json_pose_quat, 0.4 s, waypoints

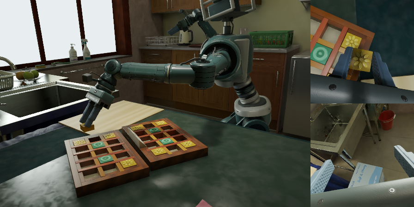R 401 -318 351, 84 16 -51, 12 -99 -11, 110. L 465 665 90, 37 49 -79, 80 -60 1, 36. Base. Camera -9 1340 391, 30 -91 -30, -95 -30 -4
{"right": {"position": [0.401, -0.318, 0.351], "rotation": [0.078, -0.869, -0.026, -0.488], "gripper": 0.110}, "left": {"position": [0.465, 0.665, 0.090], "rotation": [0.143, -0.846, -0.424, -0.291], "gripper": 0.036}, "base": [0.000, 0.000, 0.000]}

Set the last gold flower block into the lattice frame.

{"right": {"position": [0.401, -0.317, 0.351]}, "left": {"position": [0.380, 0.791, 0.091], "rotation": [0.126, -0.869, -0.371, -0.301], "gripper": 0.000}}
